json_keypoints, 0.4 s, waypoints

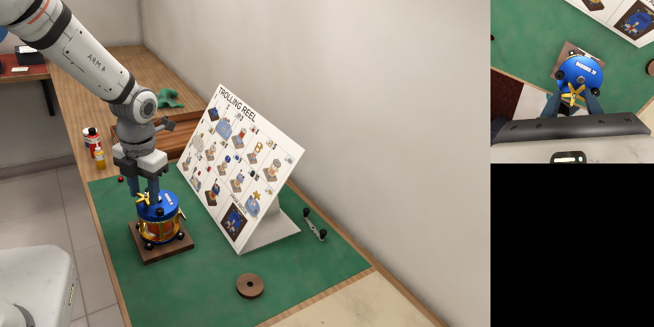R 320 268 946, 0 0 -100, 75 -66 0, 45. Base. Camera 365 -365 1450, 23 80 -55, 97 -23 7
{"arm": {"points": [320.1, 267.7, 1066.1, 295.7, 289.7, 946.2, 344.2, 246.6, 945.9]}, "base": [0.0, 0.0, 0.000]}

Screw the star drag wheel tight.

{"arm": {"points": [323.0, 268.8, 1065.8, 325.1, 296.9, 945.9, 321.4, 241.5, 945.7]}}
